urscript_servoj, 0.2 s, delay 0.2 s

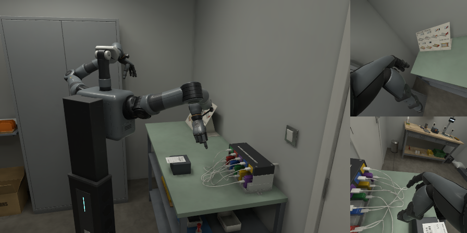R joints 41 116 -59 117 -90 95 9, 321 -476 1083, 23 -26 -94, -95 -26 -16, 49, tips 17 2 123, 28 91 125, 6 44 75, -13 40 66. L joints 76 81 -33 121 86 -98 58, 521 208 1385, 0 0 -100, -100 0 0, 96, tips 17 13 122, 29 -106 123, 6 -107 125, -18 -107 121. Torso joints 767. Base. Camera -961 -962 1668, 84 45 -30, 47 -88 1
servoj([0.7201, 2.0181, -1.0356, 2.0499, -1.5659, 1.6590, 0.1628]) # right
rq_move(126) # right
set_thumb([0.017, 0.002, 0.123]) # right
set_index([0.028, 0.091, 0.125]) # right
set_middle([0.006, 0.044, 0.075]) # right
set_ring([-0.013, 0.040, 0.066]) # right
servoj([1.3349, 1.4055, -0.5792, 2.1191, 1.4964, -1.7019, 1.0065]) # left
rq_move(0) # left
set_thumb([0.017, 0.013, 0.122]) # left
set_index([0.029, -0.106, 0.123]) # left
set_middle([0.006, -0.107, 0.125]) # left
set_ring([-0.018, -0.107, 0.121]) # left
set_torso([0.767])
set_base([0.000, 0.000, 0.0000])

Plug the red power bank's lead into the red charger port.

servoj([0.7226, 2.0381, -1.0322, 2.0844, -1.5524, 1.6590, 0.1800]) # right
set_middle([0.006, 0.044, 0.074]) # right
set_ring([-0.013, 0.040, 0.067]) # right
servoj([1.3333, 1.4082, -0.5771, 2.1210, 1.4975, -1.7004, 1.0066]) # left
set_base([0.000, 0.000, 0.0003])
